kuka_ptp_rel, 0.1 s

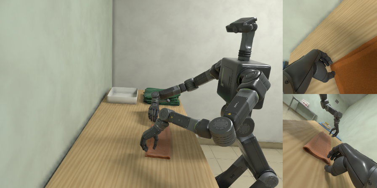R joints 39 44 -54 60 129 -69 -102, 457 -227 34, 3 45 -89, 7 89 45, 25, tips 15 27 125, 21 67 125, 4 67 125, -12 67 122, -28 69 109. L joints 47 40 -67 96 35 -66 52, 496 184 51, -12 1 -99, -99 6 12, 26, tips 15 -27 124, 21 -67 125, 4 -67 125, -13 -68 121, -28 -70 110. Torso joints 378. Base. Camera 535 1233 678, 2 -96 -29, -100 -4 5

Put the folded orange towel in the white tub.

R: PTP_REL {A1 0.38, A2 1.32, A3 -0.29, A4 1.99, A5 -0.52, A6 0.51, A7 1.60}
R: GRIP(29.3)
R: SET_thumb({thumb_x 0.0, thumb_y -1.2, thumb_z 0.0})
R: SET_index({index_x 0.0, index_y 1.1, index_z 0.0})
R: SET_middle({middle_x 0.0, middle_y 1.5, middle_z 0.0})
R: SET_ring({ring_x 0.0, ring_y 2.3, ring_z 0.0})
R: SET_little({little_x 0.0, little_y 1.0, little_z 0.0})
L: PTP_REL {A1 0.92, A2 1.21, A3 -0.39, A4 1.51, A5 0.36, A6 -0.02, A7 0.66}
L: GRIP(30.8)
